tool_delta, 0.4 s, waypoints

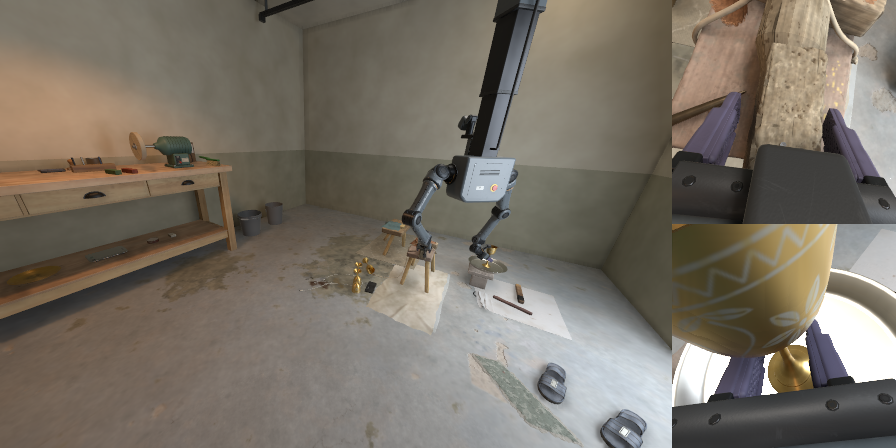R 1362 944 1712, 82 54 18, 19 3 -98, 40. L 730 820 1606, 31 68 66, 90 0 -43, 80. Base. Camera 1156, 1 36 93, 100 -3 0

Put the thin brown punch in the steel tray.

R494484419503491491500 L541495421502504488500 B500500500
